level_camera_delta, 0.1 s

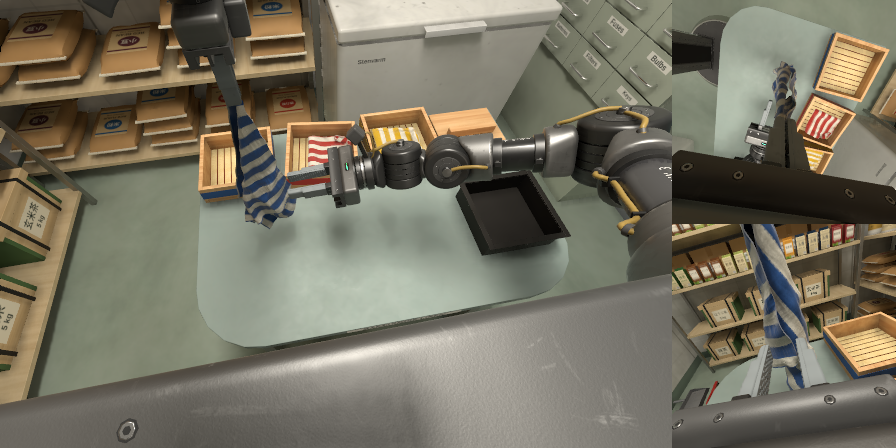R -80 486 361, -98 17 -9, -9 0 100, 30. L -139 274 355, 0 100 0, -21 0 98, 2. Camera 686, 0 87 49, 100 0 0

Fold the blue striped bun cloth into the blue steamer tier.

L500500500500500500498
